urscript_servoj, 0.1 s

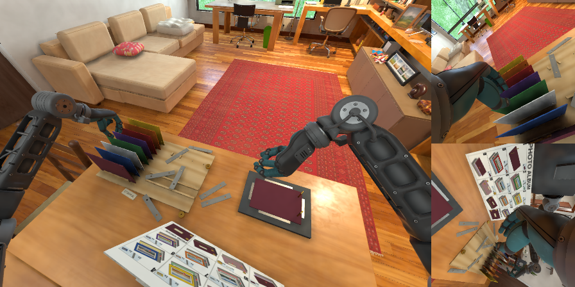R joints 77 24 -58 79 -63 94 42, 535 3 288, 25 71 -65, -96 10 -26, 22, tips 15 28 124, 23 65 125, 6 65 125, -10 40 66. L joints 19 65 7 87 65 -79 -5, 532 594 192, -4 1 -100, -100 -2 4, 20, tips 15 -29 124, 24 -64 126, 6 -64 126, -10 -40 66. Torso joints 306. Base. Camera 233 28 669, 62 24 -75, 36 -93 0
servoj([1.3431, 0.4264, -1.0161, 1.3777, -1.0991, 1.6391, 0.7413]) # right
rq_move(197) # right
set_thumb([0.015, 0.028, 0.124]) # right
set_index([0.023, 0.065, 0.125]) # right
set_middle([0.006, 0.065, 0.125]) # right
set_ring([-0.010, 0.040, 0.066]) # right
servoj([0.3260, 1.1340, 0.1221, 1.5242, 1.1297, -1.3805, -0.0796]) # left
rq_move(202) # left
set_thumb([0.015, -0.029, 0.124]) # left
set_index([0.024, -0.064, 0.126]) # left
set_middle([0.006, -0.064, 0.126]) # left
set_ring([-0.010, -0.040, 0.066]) # left
set_torso([0.306])
set_base([0.000, 0.000, 0.0000])

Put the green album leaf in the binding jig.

rq_move(198) # right
set_index([0.023, 0.064, 0.125]) # right
set_middle([0.006, 0.064, 0.125]) # right
servoj([0.3205, 1.1143, 0.1042, 1.5044, 1.1233, -1.3617, -0.0920]) # left
rq_move(201) # left
set_index([0.024, -0.065, 0.125]) # left
set_base([0.000, 0.000, -0.0001])
